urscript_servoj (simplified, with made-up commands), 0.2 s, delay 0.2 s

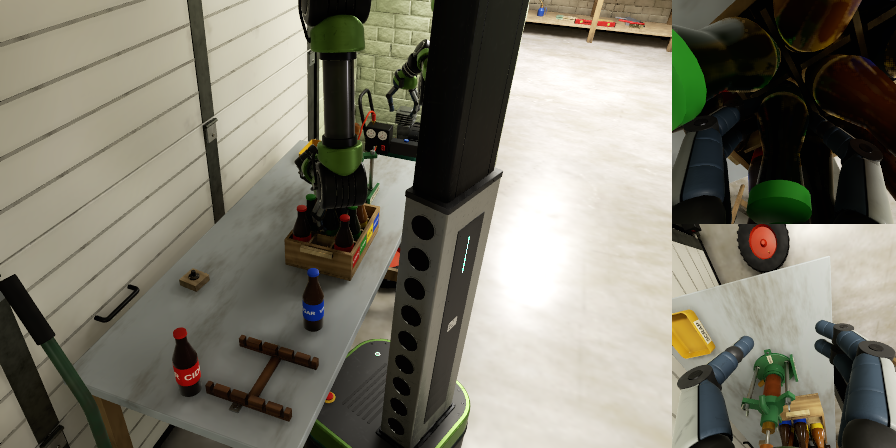R joints 52 15 81 36 -80 113, 446 -580 243, 0 0 -100, -97 -24 0, 68, tips 0 -43 145, 12 42 147, -12 42 147. L joints -35 -20 96 40 -66 97, 258 20 113, 1 1 -100, -25 -97 -2, 46, tips 0 32 145, 12 -31 146, -12 -32 146. Torso joints 837. Base. Camera -654 1040 1040, 54 -62 -56, -74 -67 2
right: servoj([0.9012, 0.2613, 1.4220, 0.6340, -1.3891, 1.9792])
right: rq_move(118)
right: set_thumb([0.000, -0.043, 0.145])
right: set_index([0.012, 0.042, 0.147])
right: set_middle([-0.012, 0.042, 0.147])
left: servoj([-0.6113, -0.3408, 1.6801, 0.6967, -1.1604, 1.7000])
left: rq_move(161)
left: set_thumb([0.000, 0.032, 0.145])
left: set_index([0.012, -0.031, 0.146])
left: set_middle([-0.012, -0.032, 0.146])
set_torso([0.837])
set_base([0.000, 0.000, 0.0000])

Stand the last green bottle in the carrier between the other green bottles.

right: rq_move(117)
left: servoj([-0.6116, -0.3485, 1.7129, 0.6896, -1.1850, 1.7129])
left: rq_move(148)
left: set_thumb([0.000, 0.035, 0.145])
left: set_index([0.012, -0.035, 0.147])
left: set_middle([-0.012, -0.035, 0.147])
set_base([0.000, 0.000, 0.0001])
